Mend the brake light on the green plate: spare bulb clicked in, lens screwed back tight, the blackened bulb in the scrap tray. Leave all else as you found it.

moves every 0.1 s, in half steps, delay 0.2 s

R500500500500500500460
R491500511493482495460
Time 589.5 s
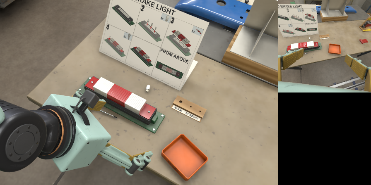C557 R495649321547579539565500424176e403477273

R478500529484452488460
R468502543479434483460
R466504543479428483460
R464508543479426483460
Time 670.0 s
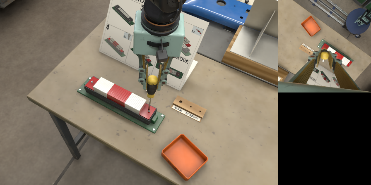C557 R516661368500600500401500515031e439503316

R500500500500582500500
R502498500500582500500
R502498500500582500500
R500500500500582500500
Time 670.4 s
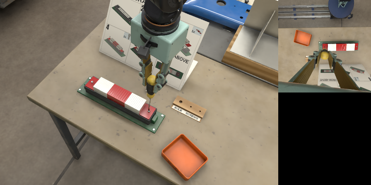C557 R516661368500600500428500569031e439503316

R500500500500584500500
R500500500500584500500
R500500498500582500500
R500500498500582500500
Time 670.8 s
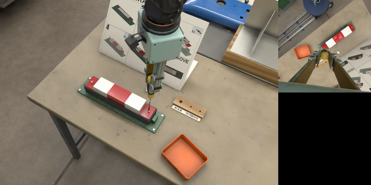C557 R516661368500600500482500598031e439503316

R500498500500582500500
R500498500500582500500
R500500500500582500500
R500500500500582500500
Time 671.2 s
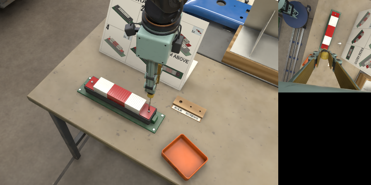C557 R516661367500600500542500591031e439503316

R500500498500582500500
R500500498500584500500
R500500500500584500500
R500500500500574500500
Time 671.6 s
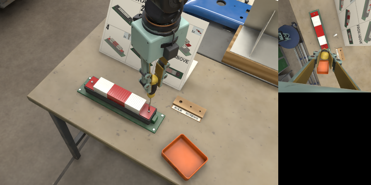C557 R516661367500600500587500550031e439503316

R500500500500544500500
hold
R500498500500502500500
hold
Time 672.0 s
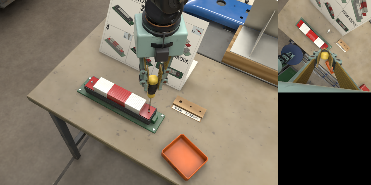C557 R516661367500600500600500509031e439503315

hold
R500502500500534500500
R498504498500564500500
R498508498500552500500
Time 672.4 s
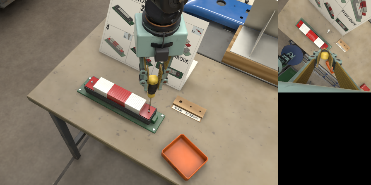C557 R516661367500600500600500506031e439503315

R500510500500516500500
R500510500500470500500
R500504500500434500500
R500502500500420500500
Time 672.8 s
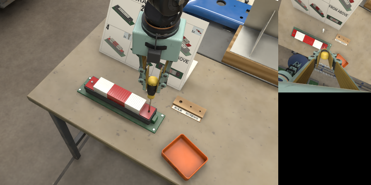C557 R516662367500600500598500479031e440503316

R500502502500416500500
R500502502500416500500
R500502500500416500500
R502502502500416500500
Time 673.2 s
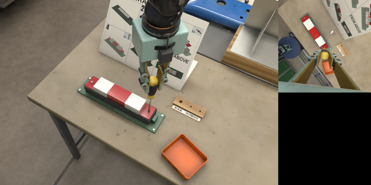C557 R516662367500600500593500538031e440504316

R500502502500416500500
R500502502500416500500
R500502500502416500500
R500502500502418500500
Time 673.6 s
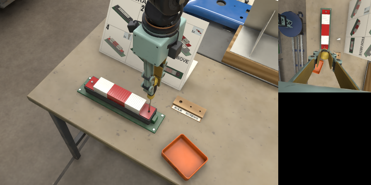C557 R516662367500600499553500585031e440504316

R500502500502418500500
R500502502500416500500
R500502502500416500500
R500502502500416500500
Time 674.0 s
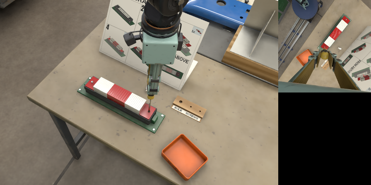C557 R516662367500600500494500600031e440504316

R500502502502416500500
R500502502500416500500
R500502500500418500500
R498502500502418500500
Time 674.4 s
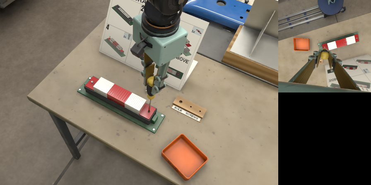C557 R516662367500600499436500577031e440504316

R500502500502416500500
R500502502500416502500
R500502502500418500500
R498502500502418500500
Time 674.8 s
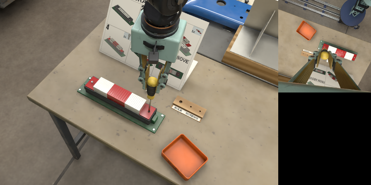C557 R516662367500600500403500526031e440504316

R498502498502416500500
R500502500500416502500
R500502500500418502500
R500502500500418500500
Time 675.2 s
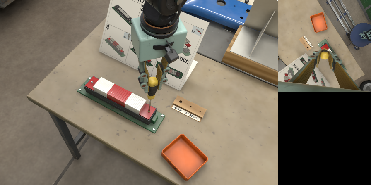C557 R516662367500600500407500464031e439503316

R498502500500416500500
R500502500500416500500
R500502500500418500500
R500502498500424502500
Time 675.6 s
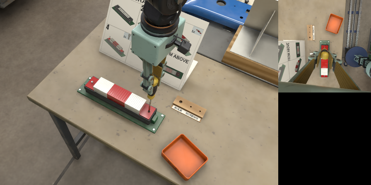C557 R516662368500600499445500417031e440504316

R500502500500454500500
hold
hold
hold
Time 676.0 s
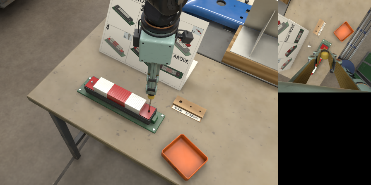C557 R516662367500600500485500401031e440503316

R500494500
R500488500500506500500
R500488500500534502500
R500496500500566502500
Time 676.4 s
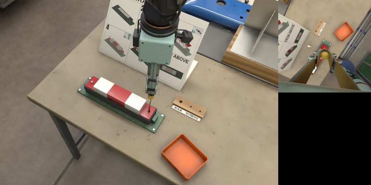C557 R516662367500600500485500401031e439503316

R500500500500582500500
R500498502500584500500
R500498502500582500500
R502500500500582500500
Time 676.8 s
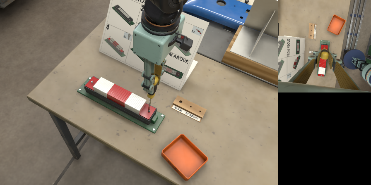C557 R516661367500600500441500420031e439503315

R500500500500582500500
R500500500500582500500
R500500502500584500500
R502500500500584500500
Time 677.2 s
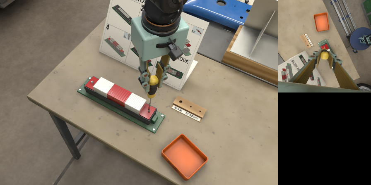C557 R516660367500600500405500469031e439503315

R502498500500582500500
R500498500500582500500
R500500500500584500500
R500500500500584500500
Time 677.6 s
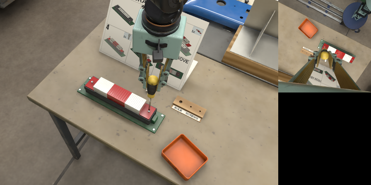C557 R516660368500600500405500530031e439503315

R500500500500582500500
R500500500500582500500
R500500500500584500500
R500500500500584500500
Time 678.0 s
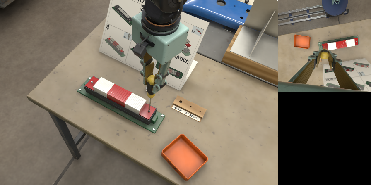C557 R516660368500600500440500580031e439503315

R500498500500584500500
R502500500500582500500
R502500498500582502500
R500500498500584502500
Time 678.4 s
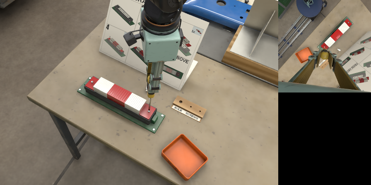C557 R516660368500600500498500600031e439503316

R500498498500584500500
R500498500500582498500
R500500500500582500500
R498500500500584500500
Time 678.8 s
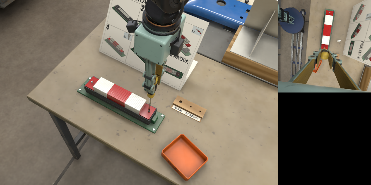C557 R516660367500600500557500582031e439503315

R498500500500584500500
R498498500500584500500
R500500500500582500500
R500500500500582500500
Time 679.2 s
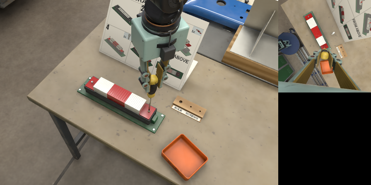C557 R516660367500600500594500533031e439503315

R500500500500572500500
R500500500500542500500
R500500500500514500500
hold
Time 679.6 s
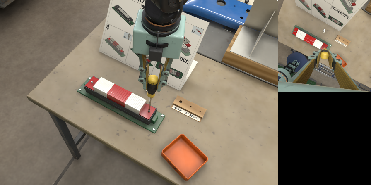C557 R516660367500600500598500479031e439503315

hold
R500500500500500500500
R500502498
R500508498
R500512500500496500500
R500510502500466500500
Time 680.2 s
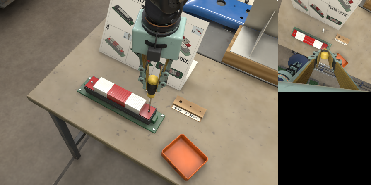C557 R516661367500600500597500476031e439503315

R500504502500434500500
R500502500500418500500
R500502500502416500500
R500502500502416500500
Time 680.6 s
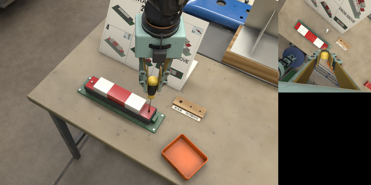C557 R516662367500600499600500508031e440504316

R500502502500416500500
R500502502500416500500
R500502502500416500500
R500502500502416500500
